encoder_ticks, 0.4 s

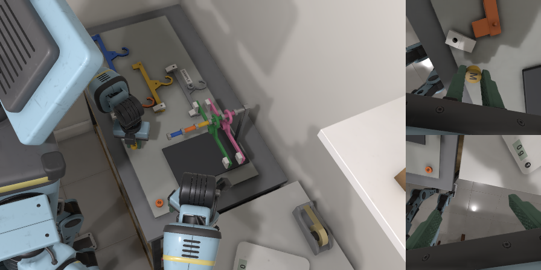R joints 91 64 -62 124 94 -106 34, 376 -301 1080, 0 1 -100, 43 -91 -1, 110. L joints 59 29 -71 113 50 -98 134, 358 100 833, 1 0 -100, 87 -49 1, 24. Torso joints 486. Base. Camera 188 -583 2072, 28 43 -86, 90 -42 8
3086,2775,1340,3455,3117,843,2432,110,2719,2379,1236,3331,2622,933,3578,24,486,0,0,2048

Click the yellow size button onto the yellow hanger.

3086,2775,1340,3455,3117,843,2432,110,2742,2472,1327,3278,2693,946,3514,1,486,0,0,2048
